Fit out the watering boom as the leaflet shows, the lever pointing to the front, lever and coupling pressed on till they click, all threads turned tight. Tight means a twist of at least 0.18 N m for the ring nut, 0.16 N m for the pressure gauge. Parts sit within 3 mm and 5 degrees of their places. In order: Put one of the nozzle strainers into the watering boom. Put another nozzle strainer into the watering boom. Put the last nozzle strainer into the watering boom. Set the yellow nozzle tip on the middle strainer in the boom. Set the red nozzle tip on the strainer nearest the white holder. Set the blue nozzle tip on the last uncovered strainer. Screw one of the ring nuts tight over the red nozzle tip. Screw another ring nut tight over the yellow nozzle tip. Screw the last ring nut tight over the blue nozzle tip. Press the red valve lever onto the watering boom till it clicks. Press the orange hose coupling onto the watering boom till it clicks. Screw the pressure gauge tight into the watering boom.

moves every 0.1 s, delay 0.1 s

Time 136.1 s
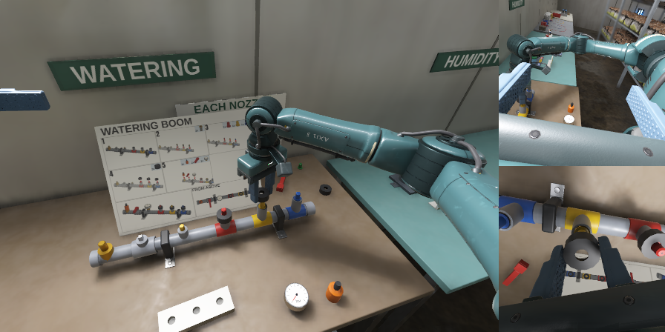C537 R507608358500600500422500437037e573560325 L445529301598506521521499402110e393592256

R501508498
R500510500
R500512500
R500512500
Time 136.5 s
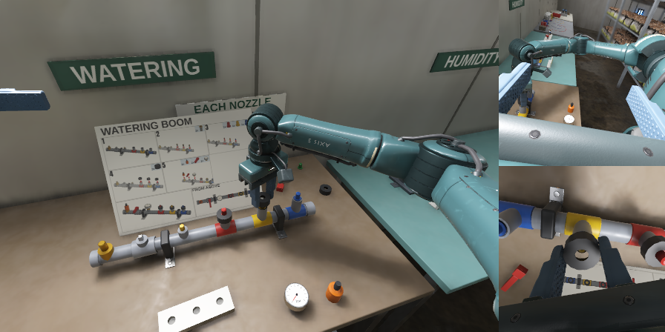C537 R507612358500600500422500437037e574561324 L445529301598506521521499402110e393592256

R500512500
R500511500
R500510500
R500506500
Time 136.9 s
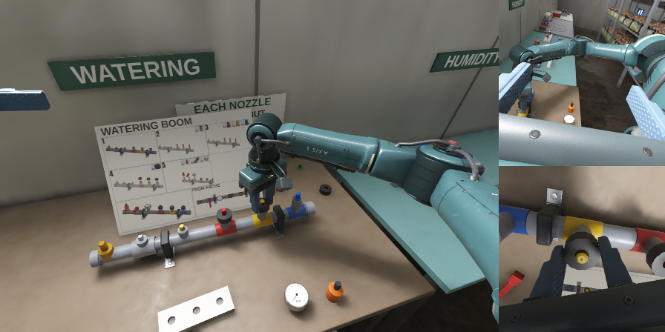C537 R507616358500600500422500437037e574563324 L445529301598506521521499402110e393592256

R500503500500504500500
R500503500500523500500
R500503500500544500500
R500503500501556500500
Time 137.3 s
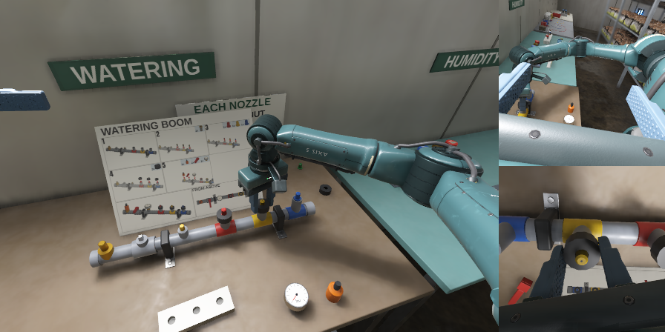C537 R507616358500600500411500455037e574564324 L445529301598506521521500402110e393592256

R500503500501558500500
R500503500500558500500
R500503500500559500500
R500503500500559500500
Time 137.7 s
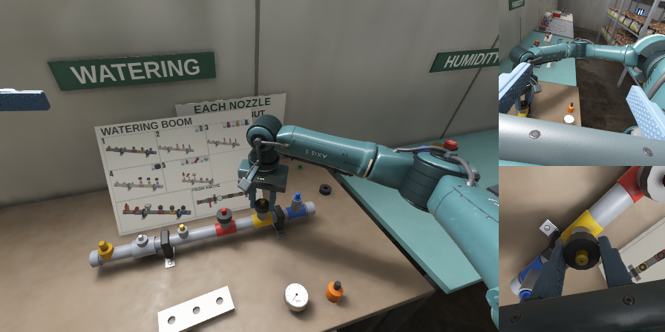C537 R507616358500600500406500535037e573566324 L445529301598506521521500402110e393592256

R500503500500558500500
R500503500501558500500
R500503500501559500500
R500503500501559500500
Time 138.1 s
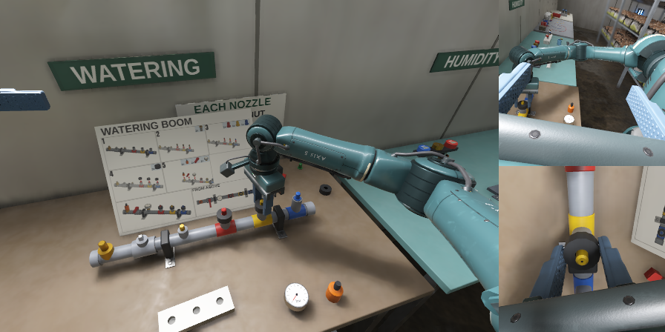C537 R507616358501600500474500596037e573569323 L445529301598506521521500402110e393592256

R500503500501558500500
R500503500501559500500
R499503500501559500500
R499503500501558500500
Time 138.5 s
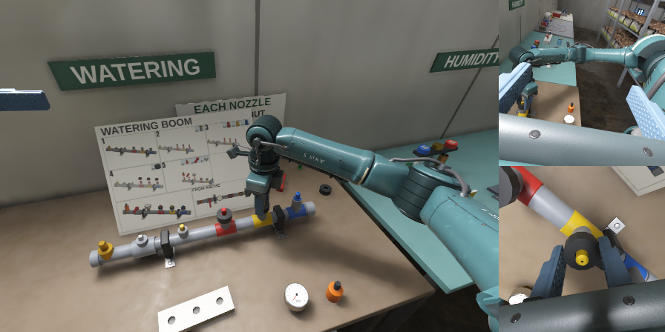C537 R507616358500600500545500589037e572571322 L445529301598506521521500402110e393592256

R499502500501558500500
R499502500501559500500
R499502500501559500500
R499502500501558500500
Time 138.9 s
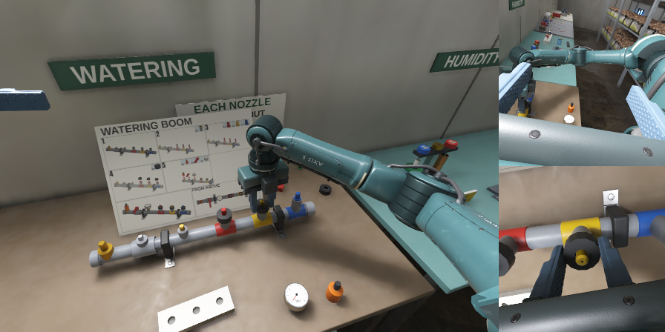C537 R507617358500600500599500516037e571575321 L445528301598506521521500402110e393592256

R499502500500558500500
R499502500500559500500e499504498
R499502500500558500500
R499502500500559500500e500501499
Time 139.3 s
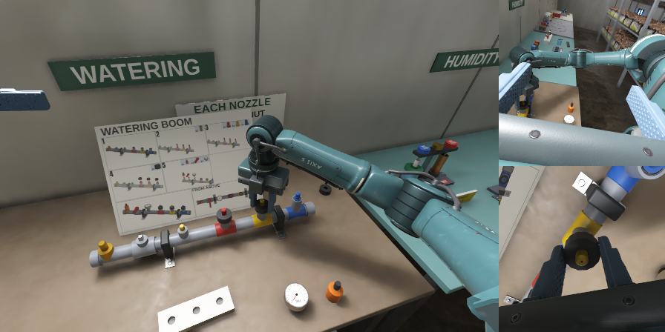C537 R507617358500600500585500447037e570577320 L445529301598506521521500402110e393592256

R499502500501559500500e501500500
R499502500501558500500
R499502500500554500500
R499502500500536501500
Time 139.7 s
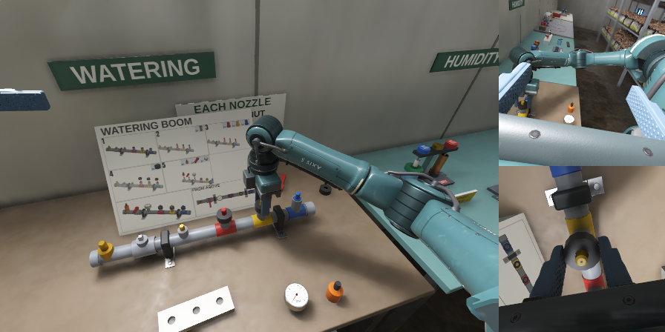C537 R507617358500600500518500402037e570577320 L445529301598506521521500402110e393592256

hold
hold
hold
R499502500500500500510
hold
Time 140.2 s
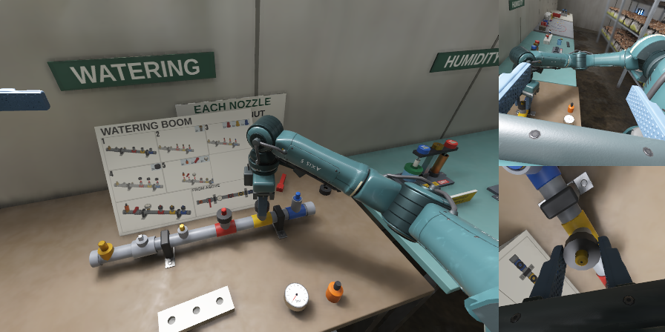C537 R507617358500600500497500400037e569579320 L445528301598506521521500402110e393592256

hold
hold
R501500500500488500500
R501500500500466500500
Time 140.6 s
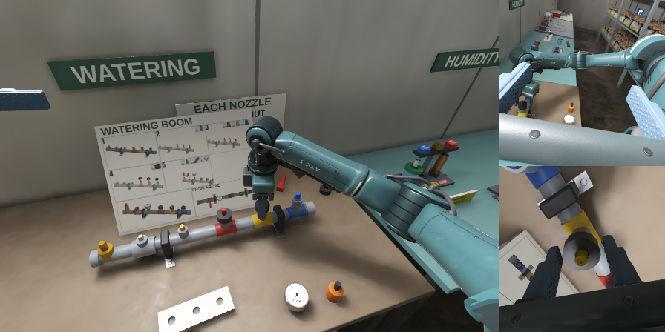C537 R507617358500600500497500400047e569579319 L445529301598506521521499402110e393592256

R500499500500449500500
R500499500500443500500
R500500500500442500500
R500500500500442500500
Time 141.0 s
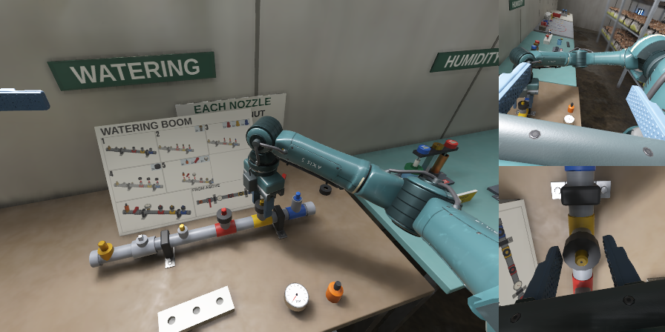C537 R507617358500600500556500417047e571576321 L445528301598506521521499402110e393592256

R500500500499442500500
R500499500499442500500
R500499501500443500500
R500500500500443500500
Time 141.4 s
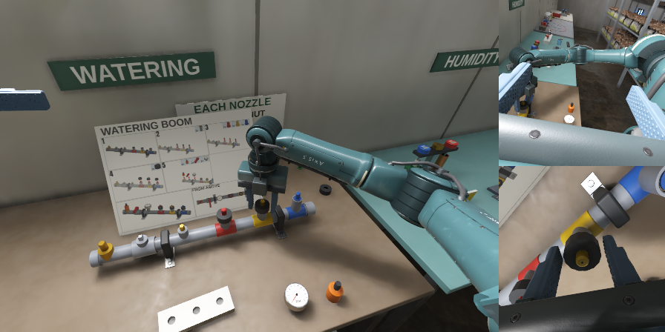C537 R507617358500600500599500487047e572572322 L445529301598506521521499402110e393592256

R501500500500442500500
R500500500499442500500
R500500500499442500500
R500500500500442500500
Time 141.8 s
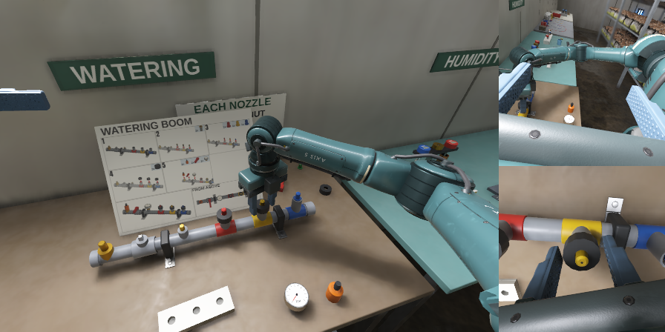C537 R507617358500600500577500564047e573569323 L445529301598506521521499402110e393592256

R500499500500443500500
R500499500500442500500
R500500500499443500500
R500501500499442500500
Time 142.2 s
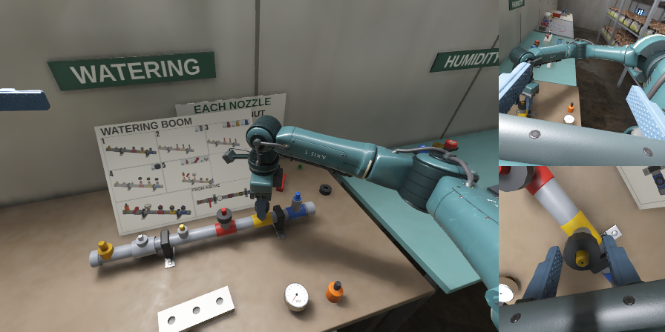C537 R507617358500600500493500600047e573565324 L445529301598506521521499402110e393592256

R500499501500442500500
R501499500500442500500
R500500500499442500500
R500500500499442500500
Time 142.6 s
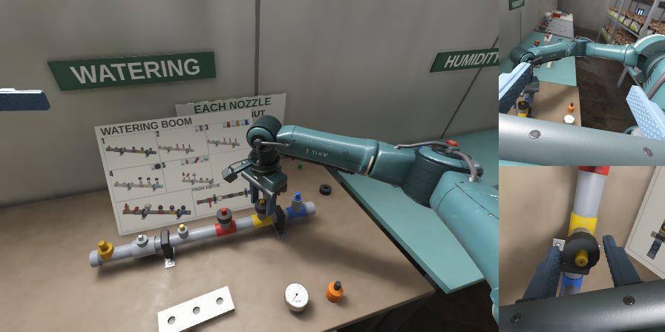C537 R507617358500600501429500570047e574563324 L445529301598506521521499402110e393592256

R500500500500455500500
R500500500500477500500
hold
hold
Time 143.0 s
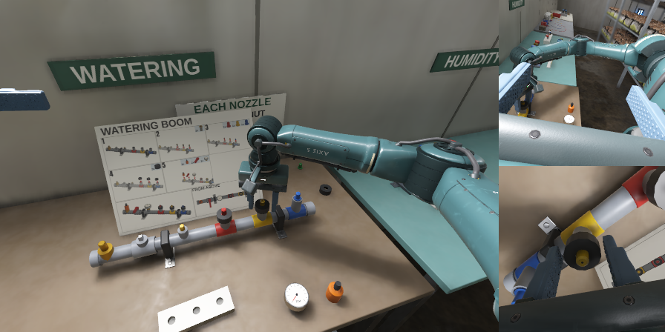C537 R507617358500600500401500515047e574562324 L445529301598506521521499402110e393592256

hold
R500500500500500500486
hold
hold
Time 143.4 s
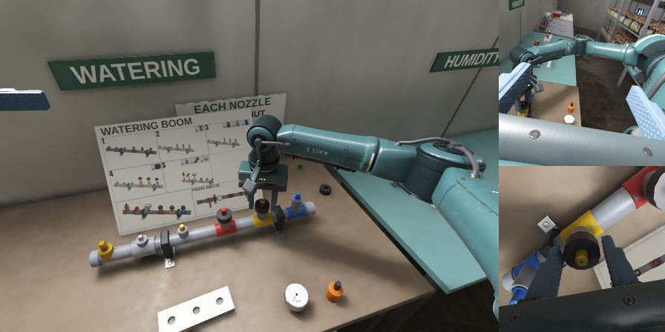C537 R507617358500600500401500515040e574562324 L445529301598506521521499402110e393592256

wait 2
R500500500500500500495
R500500500500513500500
R500500500500535500500
R500500500500551500500
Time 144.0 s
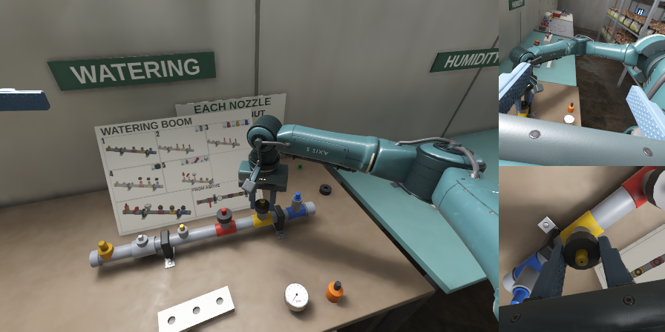C537 R507617358500600500404500528037e574562324 L445529301598506521521499402110e393592256

R500500500501557500500
R500500500501557500500
R500500500500558500500
R500500500500558500500
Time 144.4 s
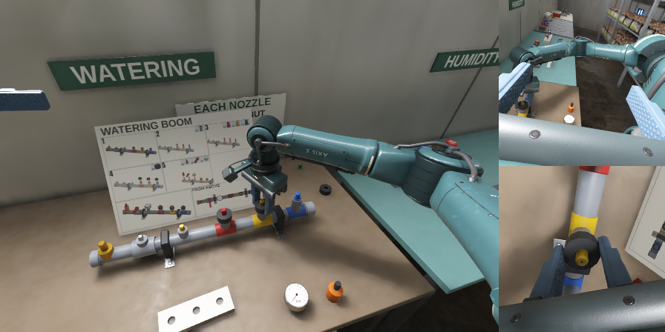C537 R507617358500600500445500584037e574564324 L445529301598506521521499402110e393592256

R499500500501558500500
R499500500501558500500
R499500500501558500500
R499500500501557500500
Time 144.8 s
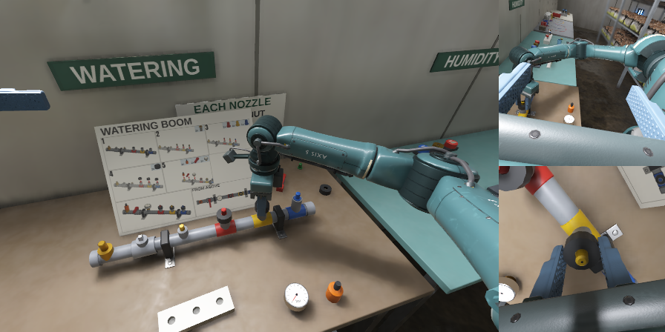C537 R507617358500600499535501594037e573567323 L445529301598506521521499402110e393592256

R499500500501558500500
R499500500501558500500e496510498
R499500500501558499500
R499500501501558499500
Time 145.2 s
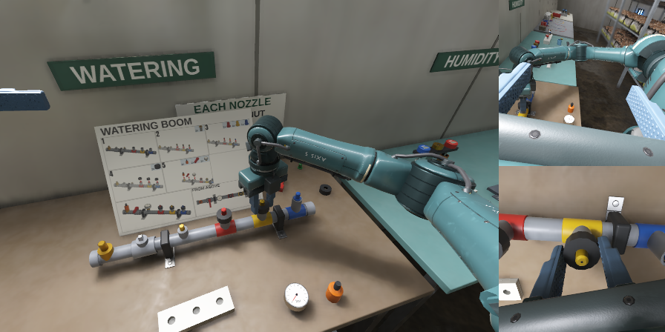C537 R507617358500600499593501537037e572571322 L445529301598506521521499402110e393592256

R500500501501558499500
R500500501501558499500
R500500501501558499500
R500500501500558499500
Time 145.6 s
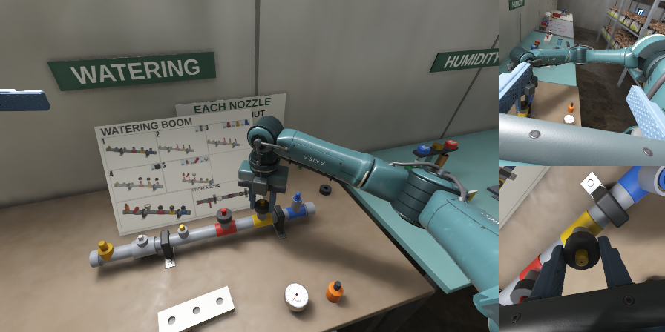C537 R507617358499600500590500456037e572574321 L445529301598506521521500402110e393592256

R500500500500558500500
R500500500500558500500
R500500500500558500500
R500500500500545500500
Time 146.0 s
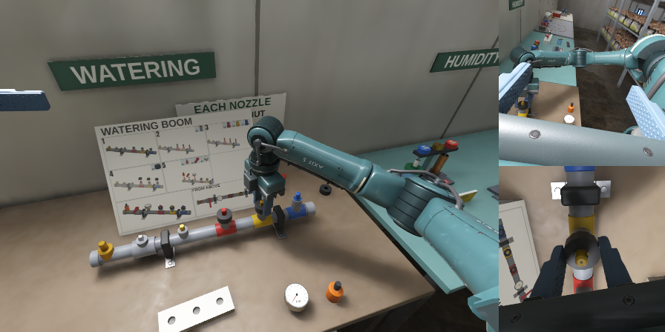C537 R507617358499600500527500404037e570578320 L445529301598506521521499402110e393592256

R500500500500523500500
hold
hold
R500500500500500499510
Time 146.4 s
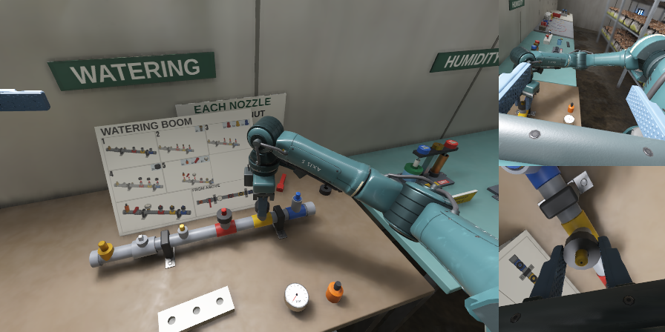C537 R507617358499600500497500400037e570579320 L445529301598506521521499402110e393592256

hold
R500500500500500500500
hold
R500500500500496500500
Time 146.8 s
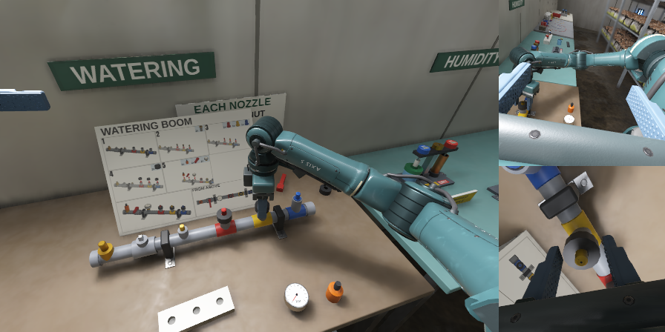C537 R507617358500600500496500400047e570579320 L445529301598506521521499402110e393592256

R500500500500477500500
R500500500500456500500
R500500500500444500500
R500500500499442500500
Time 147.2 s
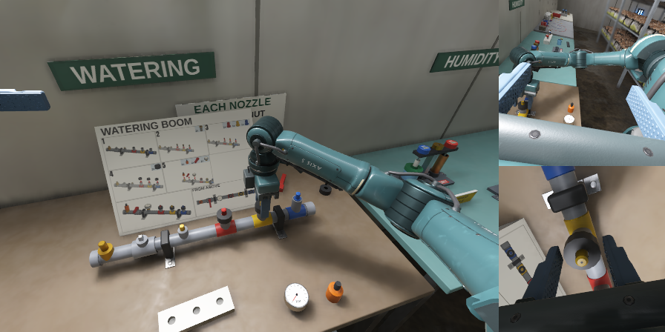C537 R507617358500600500528500404047e570577320 L445529301598506521521499402110e393592256

R500500500499442500500
R500500500500442500500
R500500500500442500500
R500499500500442500500
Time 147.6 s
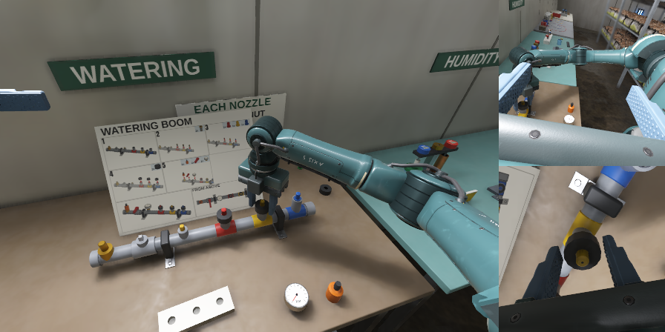C537 R507617358500600500594500466047e572572322 L445529301598506521521499402110e393592256

R501500500500443500500
R501500500500442500500
R500500500499442500500
R500500500499442500500
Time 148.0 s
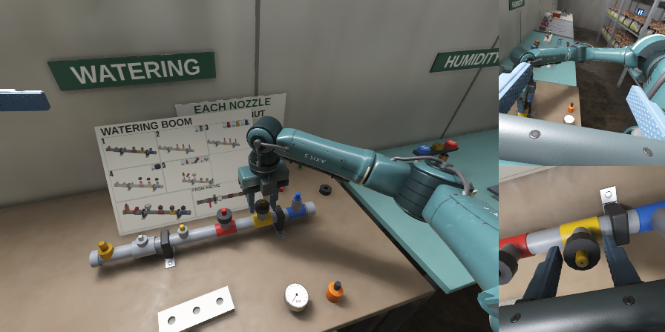C537 R507617358500600500588500547047e573569323 L445529301598506521521499402110e393592256

R500500500500442500500
R500500500500442500500
R500500500500442500500
R500500501500443500500
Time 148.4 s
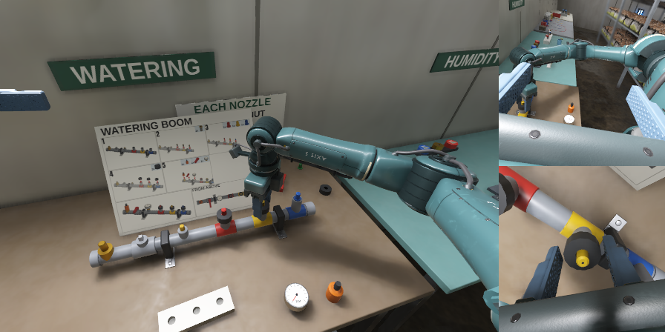C537 R507617358500600500534500594047e573567323 L445529301598506521521499402110e393592256

R500500500499442500500
R500500500499442500500
R500500500500442500500
R500500500500442500500
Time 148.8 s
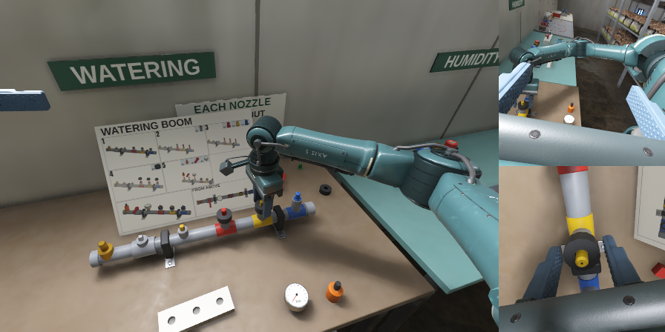C537 R507617358500600500445500583047e574564324 L445529301598506521521499402110e393592256

R500500500500442500500
R500500500500443500500
R500500500499442499500
R500500500499446499500
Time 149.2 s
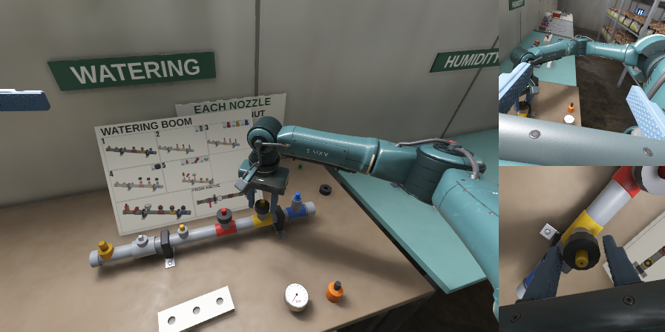C537 R507617358500600501403500525047e574562324 L445529301598506521521499402110e393592256

R500500500500465500500
hold
R500500500500498500500
hold
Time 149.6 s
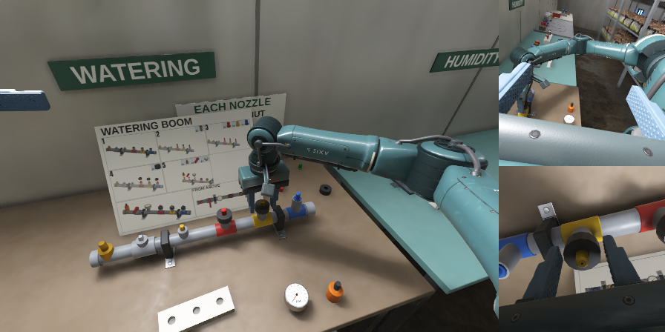C537 R507617358500600501404500473047e574561325 L445529301598506521521499402110e393592256

R500500500500500500486
hold
hold
hold
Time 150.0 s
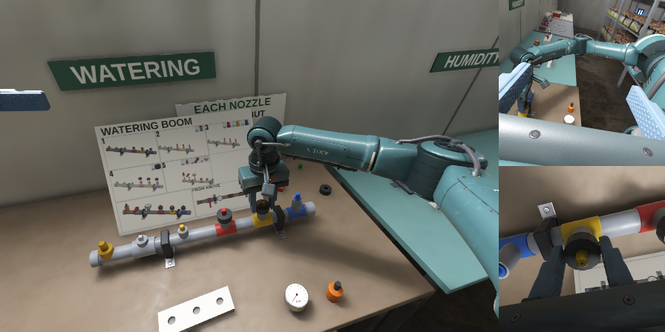C537 R507617358500600500404500473037e574561325 L445529301598506521521499402110e393592256

R500500500500504500500
R500500500500523500495
R500500500500544500500
R500500500500555500500
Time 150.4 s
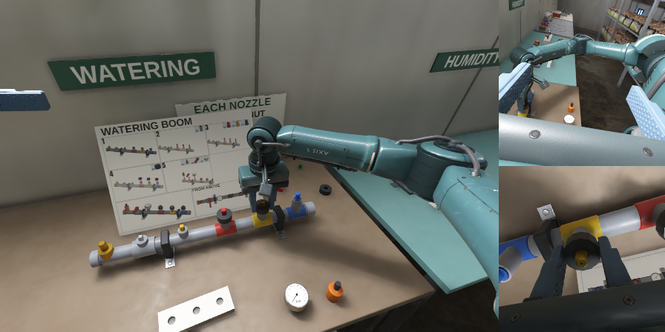C537 R507617358500600500401500486037e574561324 L445529301598506521521499402110e393592256

R500500500500558500500
R500500500501558500500
R500500500501558500500
R500500500501558500500
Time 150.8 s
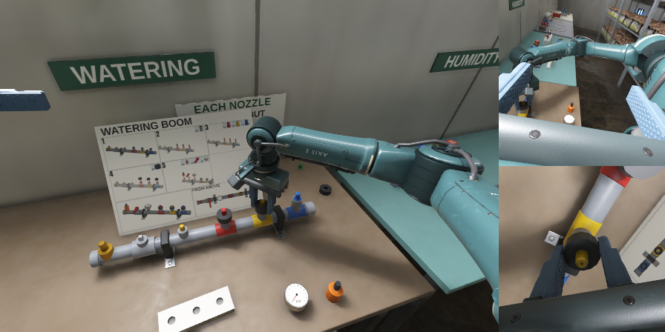C537 R507617358500600500422500563037e574563324 L445529301598506521521499402110e393592256

R500500500501558500500
R500500500501558500500
R500500500501558500500
R500500500501558500500
